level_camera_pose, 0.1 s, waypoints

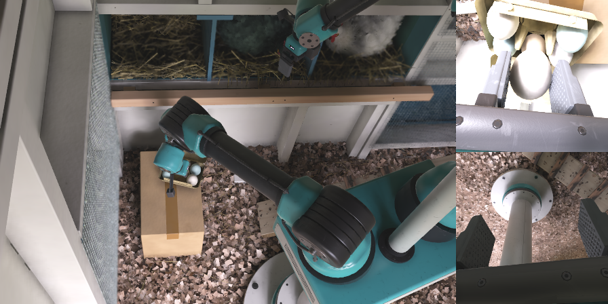R 294 1029 969, 0 100 0, 73 0 69, 94. L -31 1577 915, 17 93 33, -96 7 28, 44. Camera 1929, 8 84 53, 100 -9 0
R574757492500600500573500569094 L492894479517593533404507528044

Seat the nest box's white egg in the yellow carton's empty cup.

L493901480514592537402506521041
